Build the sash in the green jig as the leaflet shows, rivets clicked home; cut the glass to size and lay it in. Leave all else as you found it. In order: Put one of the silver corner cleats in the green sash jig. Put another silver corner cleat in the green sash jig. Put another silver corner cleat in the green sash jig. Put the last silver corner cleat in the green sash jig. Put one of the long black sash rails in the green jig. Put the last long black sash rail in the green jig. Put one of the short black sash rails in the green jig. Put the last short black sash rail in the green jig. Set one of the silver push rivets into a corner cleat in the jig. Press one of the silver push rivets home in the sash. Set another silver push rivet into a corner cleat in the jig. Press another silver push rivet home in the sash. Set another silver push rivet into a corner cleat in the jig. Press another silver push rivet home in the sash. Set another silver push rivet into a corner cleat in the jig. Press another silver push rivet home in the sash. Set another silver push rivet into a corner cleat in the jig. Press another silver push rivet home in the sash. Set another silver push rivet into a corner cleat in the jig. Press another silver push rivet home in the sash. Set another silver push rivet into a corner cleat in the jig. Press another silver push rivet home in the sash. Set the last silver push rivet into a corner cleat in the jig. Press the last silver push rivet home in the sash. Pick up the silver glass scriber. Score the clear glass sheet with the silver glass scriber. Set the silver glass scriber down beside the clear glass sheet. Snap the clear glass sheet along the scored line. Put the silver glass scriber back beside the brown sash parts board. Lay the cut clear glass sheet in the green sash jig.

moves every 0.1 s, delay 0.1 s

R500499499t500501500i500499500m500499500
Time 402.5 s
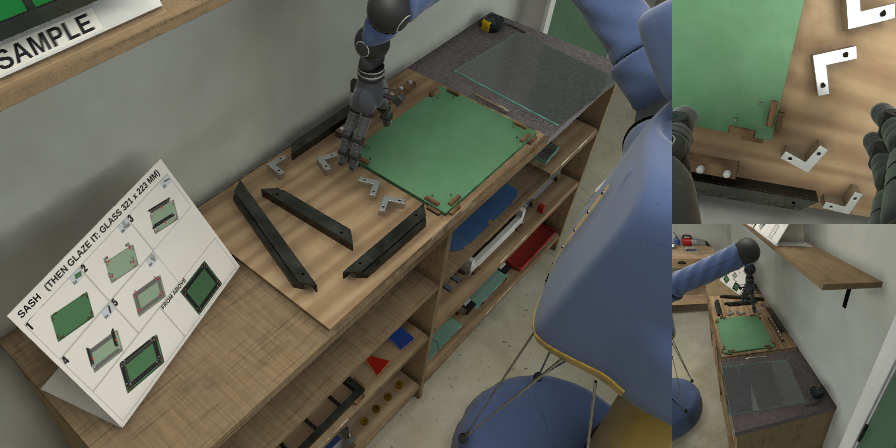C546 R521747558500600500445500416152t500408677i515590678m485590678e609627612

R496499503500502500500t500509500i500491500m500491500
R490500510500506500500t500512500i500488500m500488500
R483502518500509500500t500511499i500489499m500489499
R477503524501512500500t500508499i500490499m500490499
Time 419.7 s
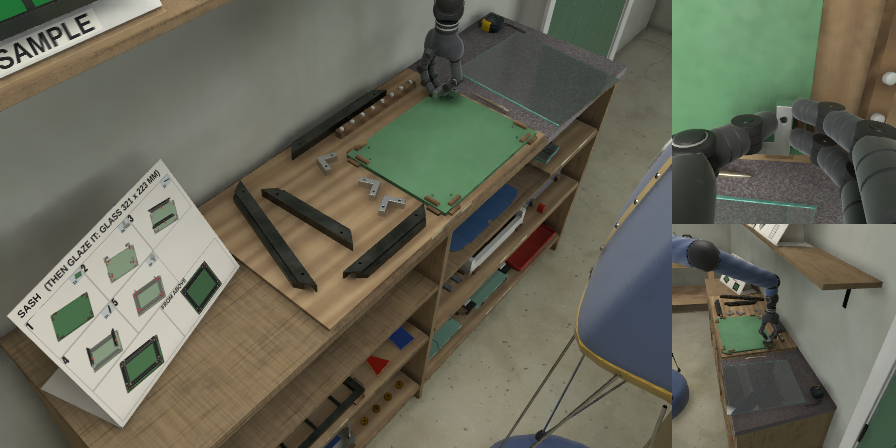C546 R573761631501600500427501568010t500483676i515516678m485516678e664625599

R500501499
hold
hold
Rt500511496i500491497m500491497
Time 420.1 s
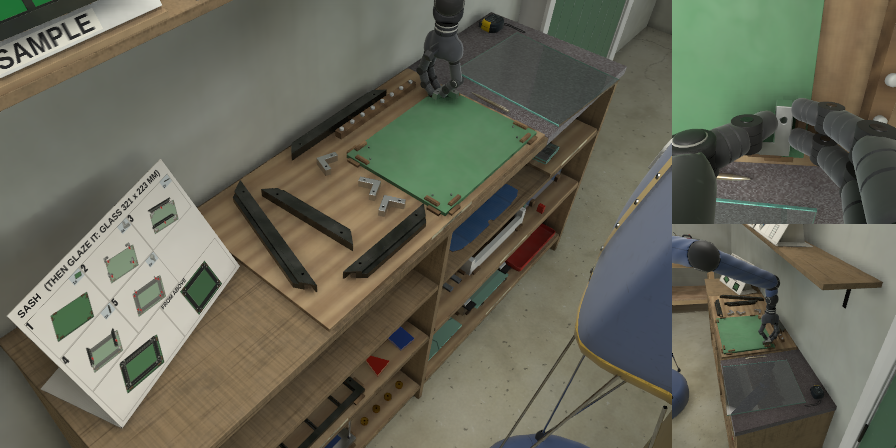C546 R573761631501600500427501568011t500482676i515516678m485515678e664626599

Rt500504499i500497499m500497499
Rt500499500i500501500m500501500
Rt500498500i500502500m500502500
Rt500497500i500503500m500503500
R501499498t500496500i500504500m500504500
Rt500488500i500512500m500514500
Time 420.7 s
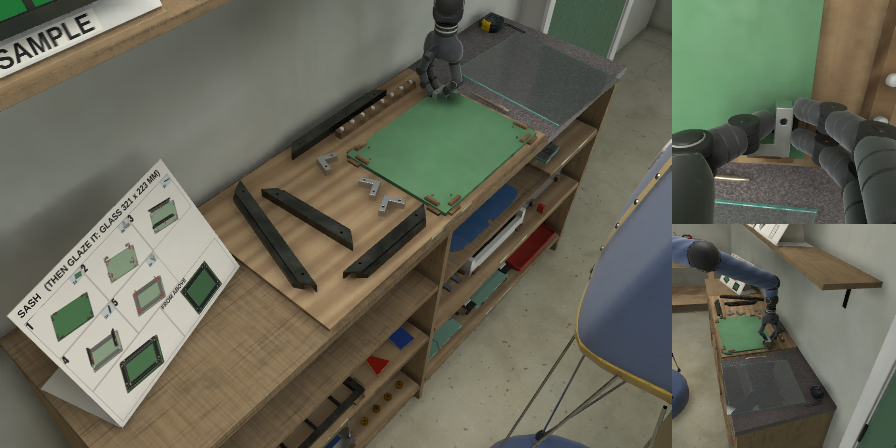C546 R573762632501600500427501568016t500479677i515518678m485518678e664626599

Rt500484500i500517500m500523500
Rm500522500
Rm500509500
Rm500499500
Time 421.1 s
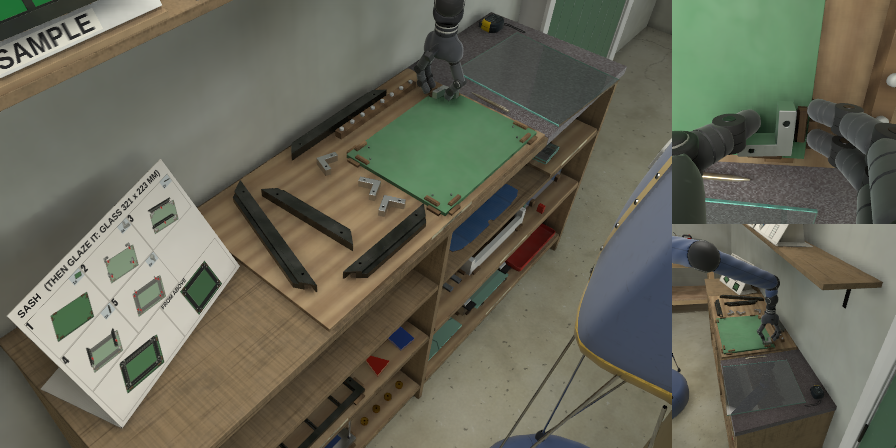C546 R573762631501600500427501568051t500464677i515534678m485540678e664626599

Rt500499500
hold
hold
R501496499
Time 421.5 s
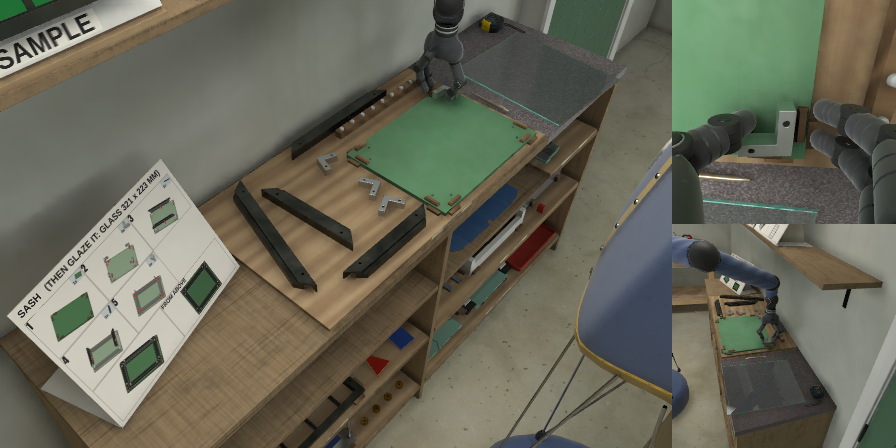C546 R573762631501600500427501568051t500463677i515536678m485537678e664626599

R500485498500499500500
R497474496500496500500
R487474487499483500500
R476480478499469500500e478487499
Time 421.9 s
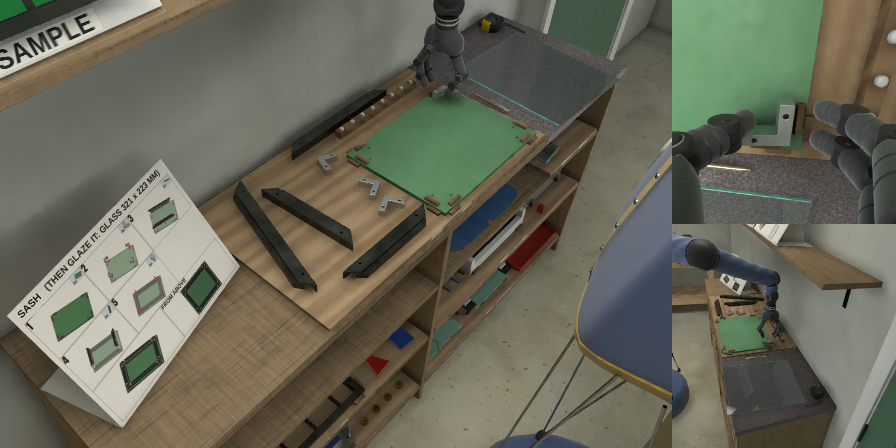C546 R572755630501600500423501563051t500462677i515536678m485536678e665624599

R469489472500461500500e468487498
R467496470500458500500e467491498
R468500470500458500500
R468499470500458500500e469503497
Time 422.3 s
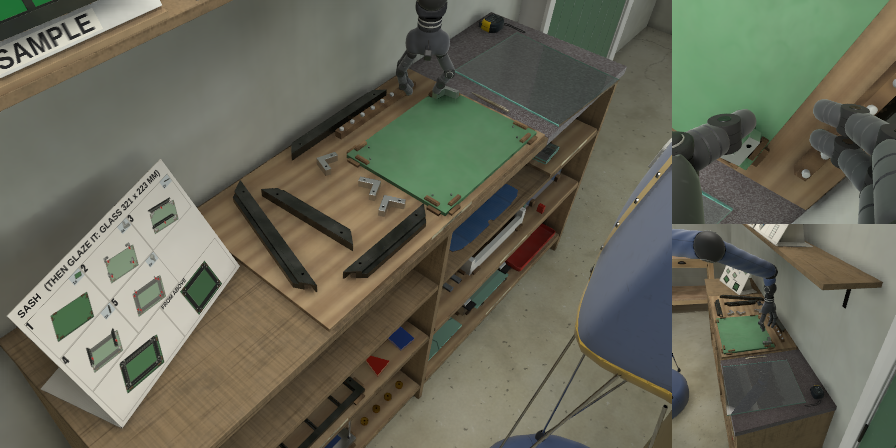C546 R557751617501600500400501500051t500462677i515536678m485536678e651617598

R469500470499457500500e471508497
R468499470499457500500e467500495
R467498470500458501500e464493493
R467499470500458501500e464495492
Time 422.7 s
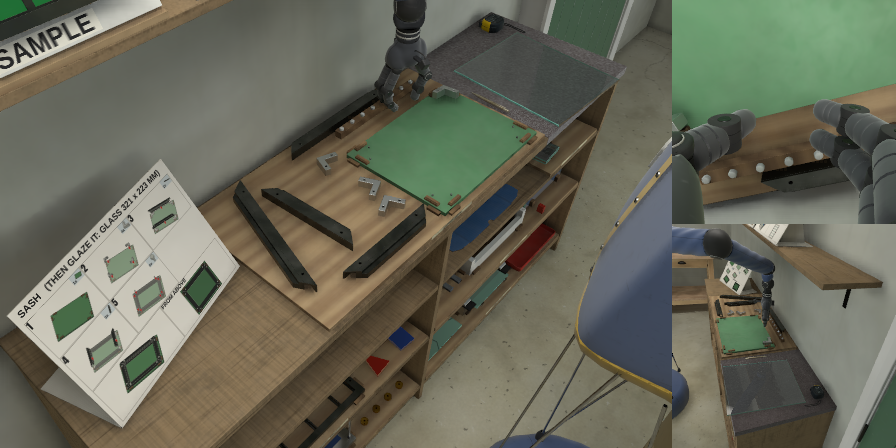C546 R544752606501600499416501445051t500462677i515536678m485536678e641617597

R468499470499458500500
R468499470500457500500e467504492
R468499470500457501500e470506492
R468499470499458501500e465502489
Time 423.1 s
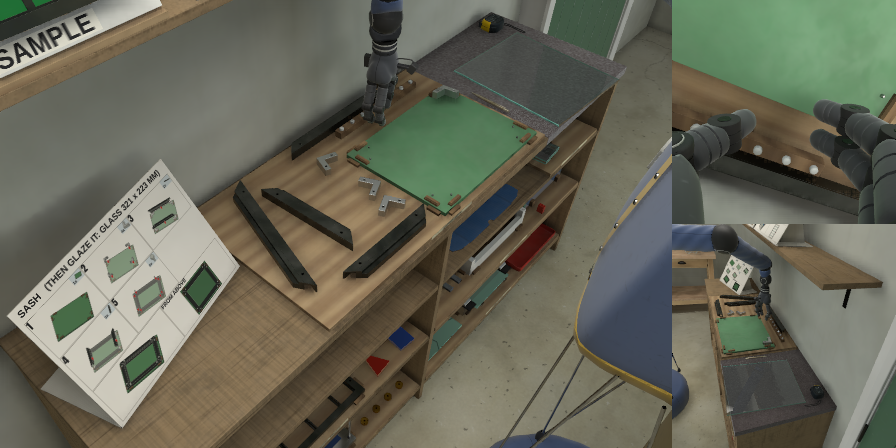C546 R527753592501600500475500403051t500462677i515536678m485536678e623616592

R468499470500458501500e462495486
R467499470500457501500e461493484
R468499470500457500500e466503486
R468499470500458500500e467509486
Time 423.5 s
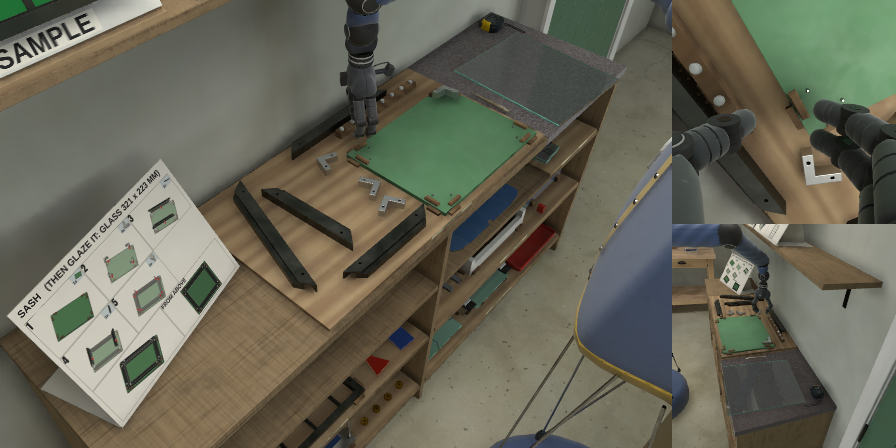C546 R512753580501600499540499408051t500462677i515536678m485536678e607613586

R469500470500458501500e465503483
R468499471500458501500e468501483
R471499473500462501500e472507485
R476501477500468501500e475507486
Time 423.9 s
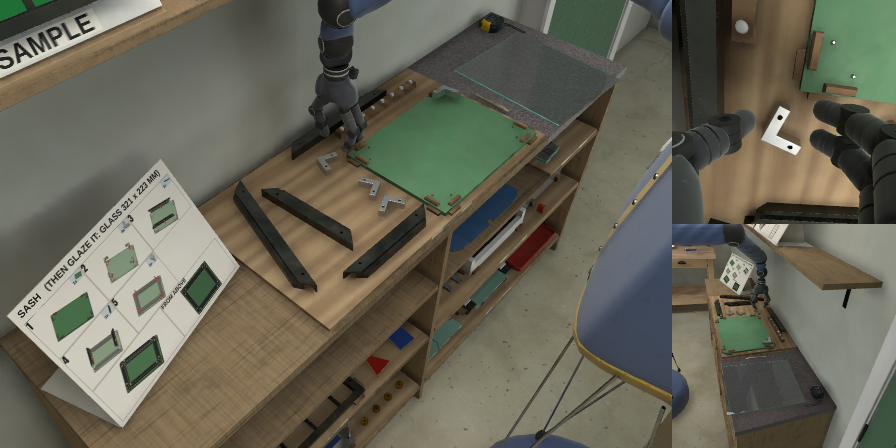C546 R499754568501600499586499449051t500462677i515536678m485536678e593614579

R484506484500479501500
R493511492501490500500
R498507497501496500500
R500501498500499501500
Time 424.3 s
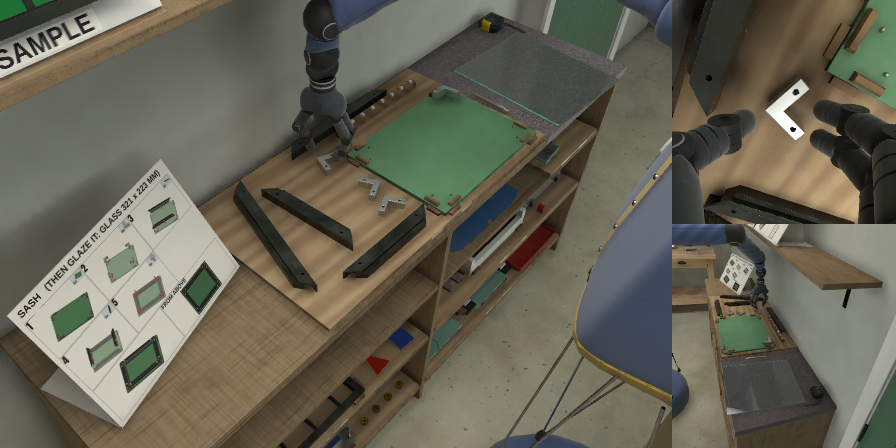C546 R494757564501600500595499469051t500462677i515536678m485536678e587616576

hold
hold
R501506498
R501513499
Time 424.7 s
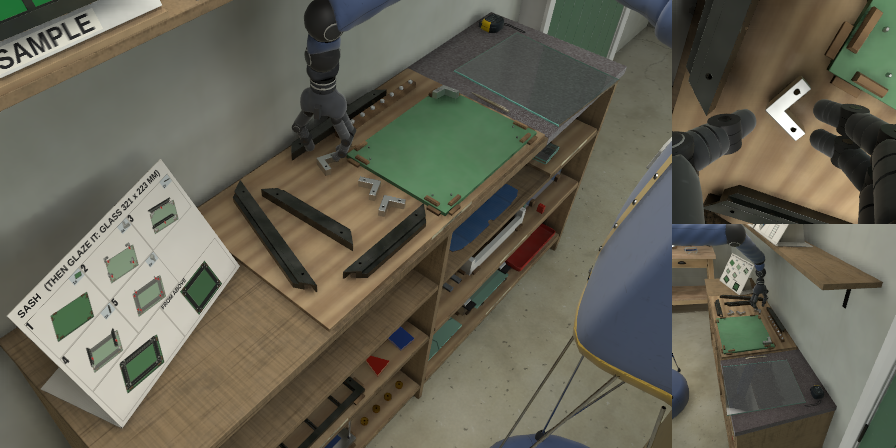C546 R494758564500600500595500469051t500462677i515536678m485536678e587617576

R500516499
R500514499
R501511499
R501506499
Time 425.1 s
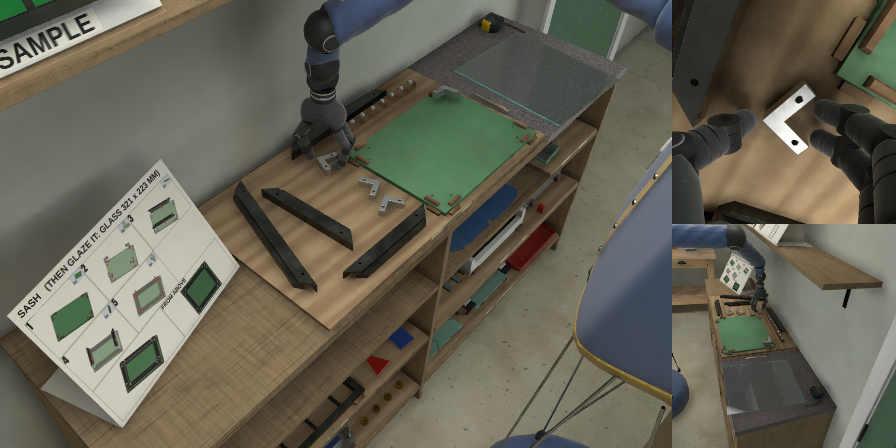C546 R494765564500600500595500469051t500462677i515536678m485536678e586620576

hold
hold
hold
Rt500505500i500495500m500495500
hold
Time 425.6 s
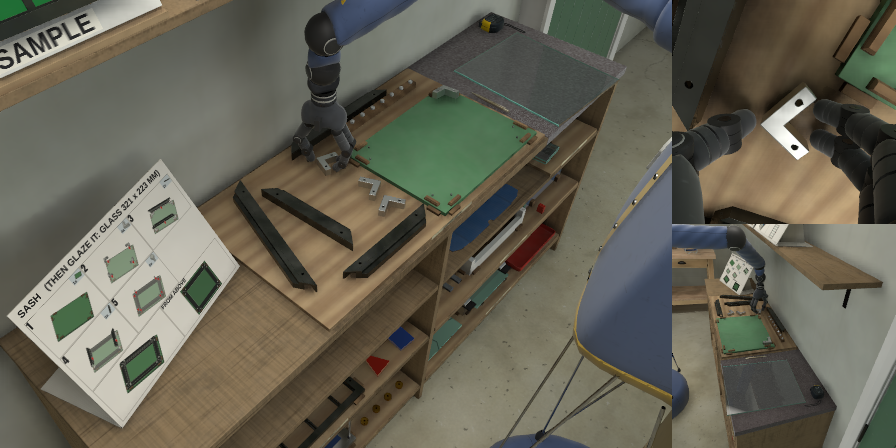C546 R494766564500600500595500469051t500463677i515536678m485536678e586622576

Rt500505500i500495500
Rt500505500i500495500m500496500
Rt500501500i500495500m500496500
Rt500499500i500499500m500496500
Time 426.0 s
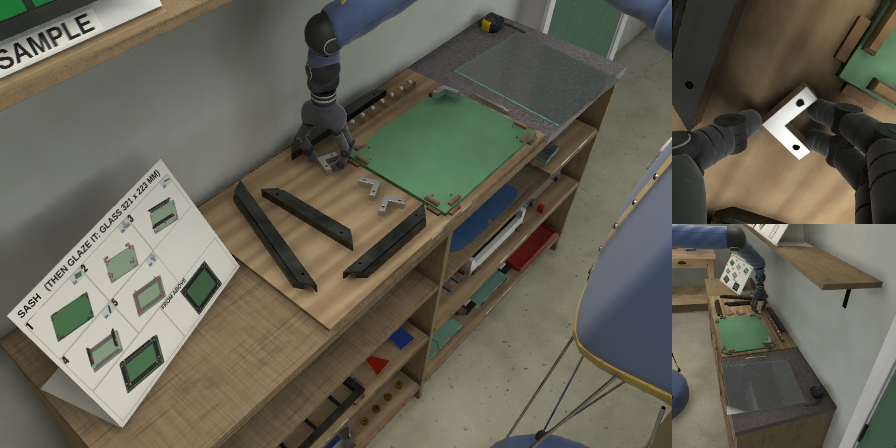C546 R494766564500600500595500469040t500468677i515529678m485530678e586622576

Rt500504499i500498500m500499500
Rt500511497i500494499m500495499
Rt500517495i500490497m500491497
Rt500517495i500488497m500489497
Ri500487496m500488496
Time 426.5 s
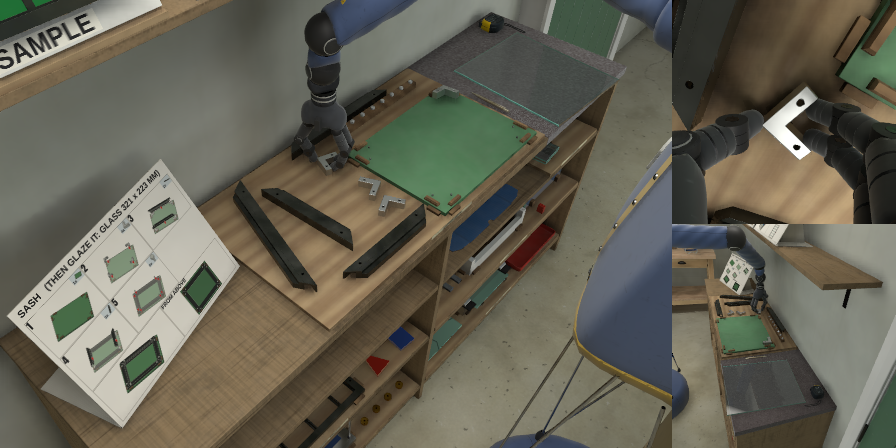C546 R494766564500600500595500469037t500470676i515529678m485530678e586622576

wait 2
Rm500488497
R500491498
R501479499
R511472500500495500500
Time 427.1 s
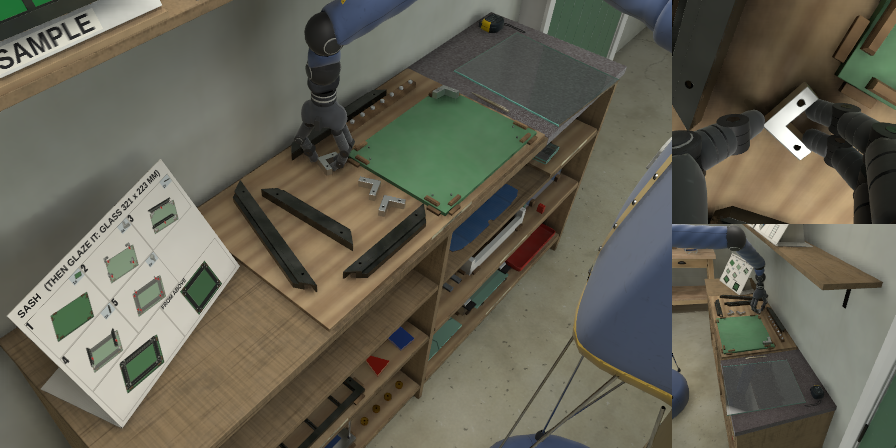C546 R494764564500600500595500469036t500471676i515529678m485529678e587619576

R528472500500486500500
R540479501500480500500e534490519
R543489501500479499500e535498519
R533500501500483499500
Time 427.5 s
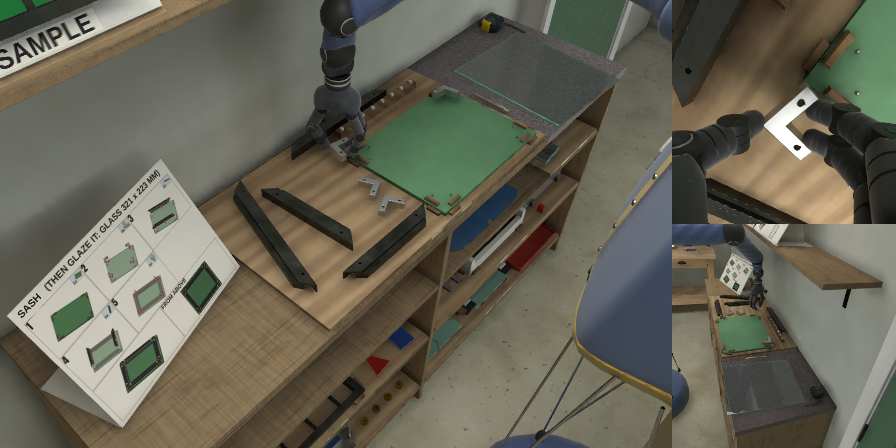C546 R507754564499600500600501490036t500471676i515529678m485529678e601613584

R518508499500490499500
R506509498500496499500
R502505498
hold
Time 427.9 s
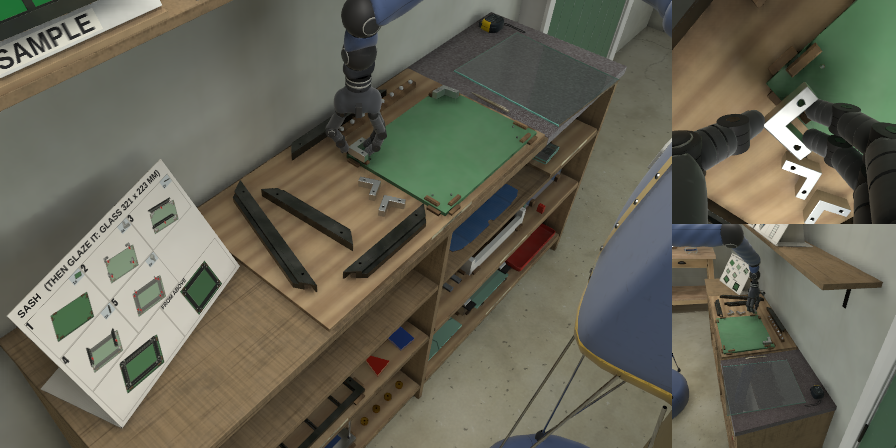C546 R514757565500600500600500504036t500471676i515529678m485529678e604614585

hold
R501497499
hold
R501499500
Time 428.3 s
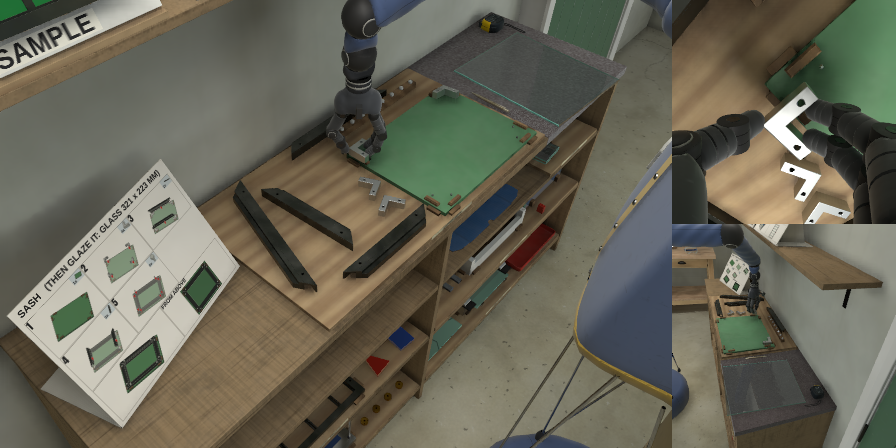C546 R514757565500600500600500504036t500471676i515529678m485529678e604614585

R507501508499501500500
R513503516
R513505516499501499500
R510505511499501499500e508513505
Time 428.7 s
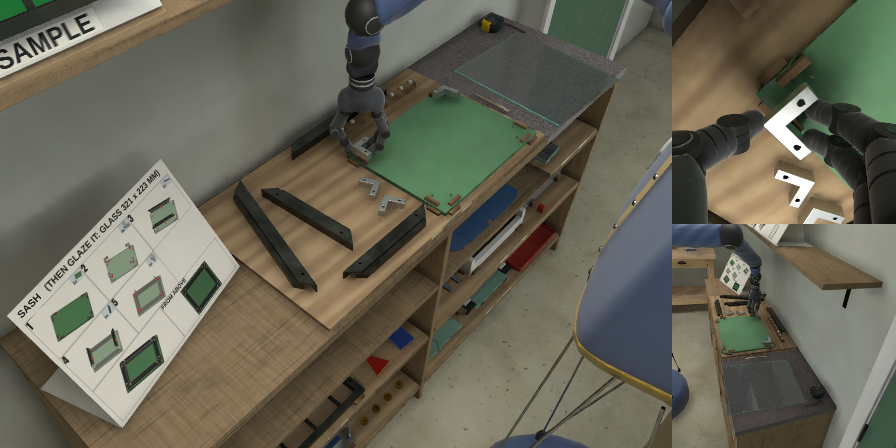C546 R517758569500600499600500503036t500471676i515529678m485529678e608615587

R505505505e508516505
R502506501e504515503
R500505499e498512500
R500503499
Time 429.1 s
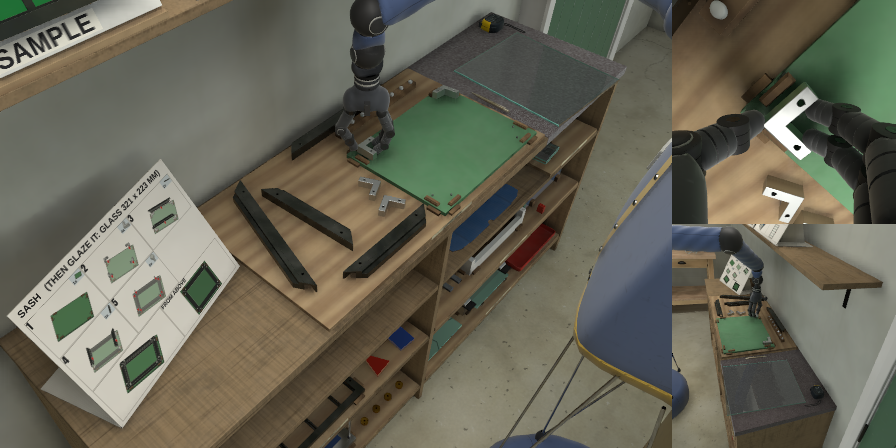C546 R520762572501600498600499502036t500471676i515529678m485529678e611620589

hold
hold
hold
hold
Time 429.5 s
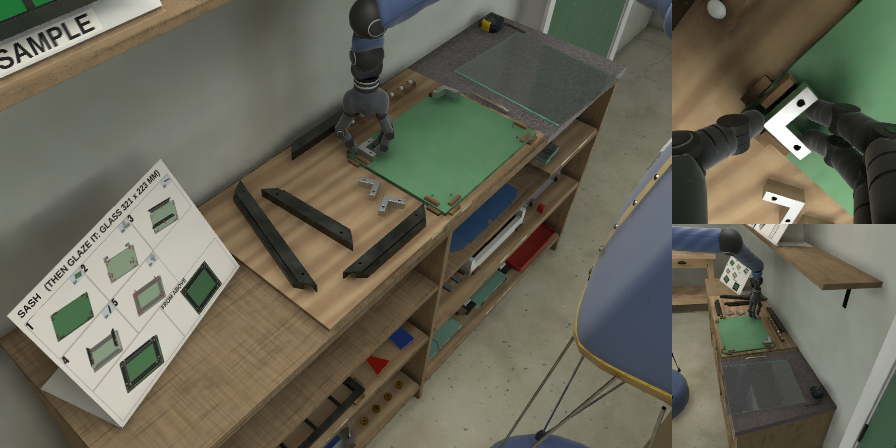C546 R520763572501600498600499502035t500471676i515528678m485529678e611621589

R501499499t500511497i500491498m500491498
Rt500504499i500497499m500497499
Rt500499500i500501500m500501500
Rt500498500i500502500m500502500
Rt500497500i500503500m500503500
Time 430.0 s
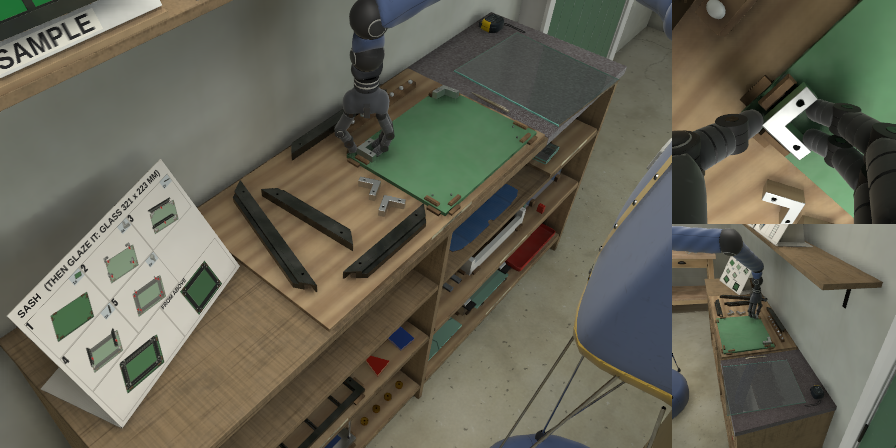C546 R520763572501600498600499502039t500468677i515530678m485530678e611621589

Rt500497500i500504500m500504500
R500498498t500495500i500506500m500505500
hold
Ri500503500
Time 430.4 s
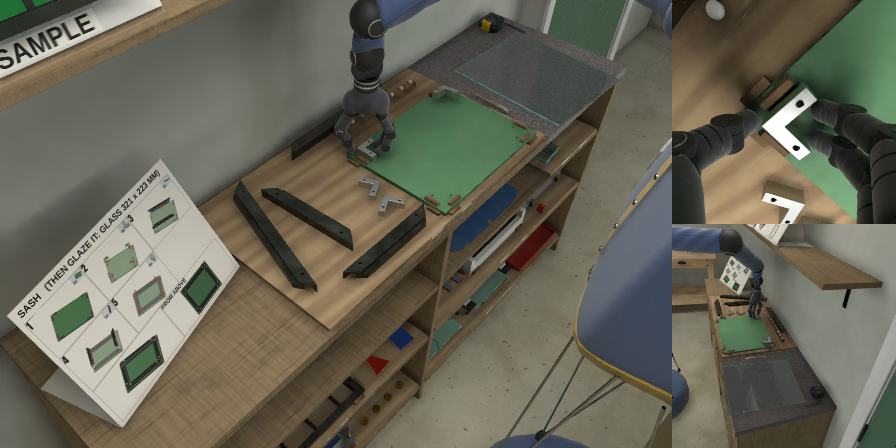C546 R520763572501600498600499502048t500464677i515535678m485535678e611621589

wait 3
R500497499
R500486498
R501475496500497500500
R501473486500483501500
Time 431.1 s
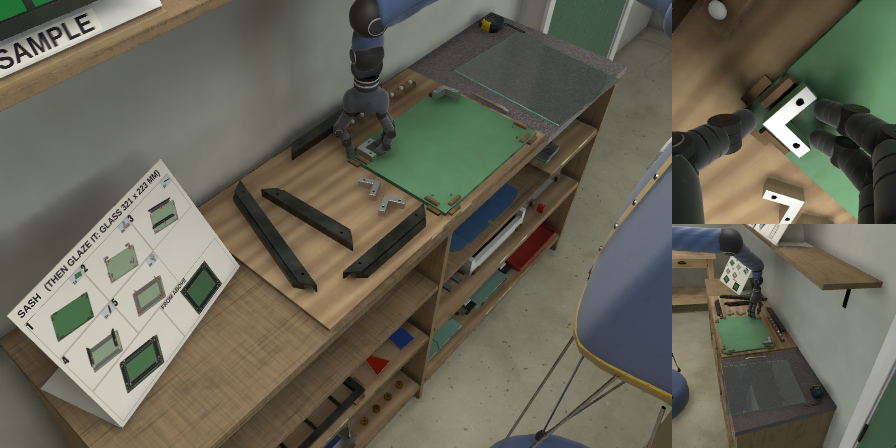C546 R520759572501600498600499502051t500463677i515536678m485536678e612618589

R501479474501469501500
R501488467501462500500e488483493
R501495466500459500500e484485491
R501499466500458500500e487497494
